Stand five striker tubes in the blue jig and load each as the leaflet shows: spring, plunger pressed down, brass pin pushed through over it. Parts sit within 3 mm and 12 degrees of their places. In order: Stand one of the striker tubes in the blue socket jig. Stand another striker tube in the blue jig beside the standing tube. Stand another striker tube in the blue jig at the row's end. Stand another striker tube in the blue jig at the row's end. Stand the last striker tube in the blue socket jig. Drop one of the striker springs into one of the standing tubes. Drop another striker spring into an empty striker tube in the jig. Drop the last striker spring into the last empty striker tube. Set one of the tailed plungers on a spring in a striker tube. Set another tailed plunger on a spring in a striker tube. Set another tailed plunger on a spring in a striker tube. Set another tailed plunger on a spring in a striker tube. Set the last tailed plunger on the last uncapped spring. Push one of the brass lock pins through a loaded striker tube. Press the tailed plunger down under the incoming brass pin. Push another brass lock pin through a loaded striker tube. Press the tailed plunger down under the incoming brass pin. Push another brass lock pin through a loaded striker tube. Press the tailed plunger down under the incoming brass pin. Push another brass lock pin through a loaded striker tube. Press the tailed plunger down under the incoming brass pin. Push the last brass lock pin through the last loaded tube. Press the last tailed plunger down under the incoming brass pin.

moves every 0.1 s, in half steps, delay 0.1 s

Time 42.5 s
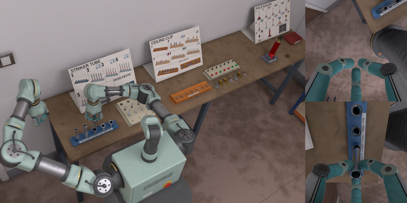C551 R460883514500600500504500400013t500486646i512507645m487507646e530830524 L403825464500600500585500553009t500513647i511494646m489494647e403780395

hold
hold
hold
R501498498
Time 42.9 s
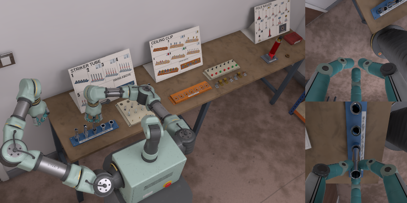C551 R460884514500600500504500400013t500486646i512507646m487507646e530832523 L404825464500600500585500553009t500513647i511494646m489494647e403780395

hold
R503502499501498498500
R503504499
R504508498
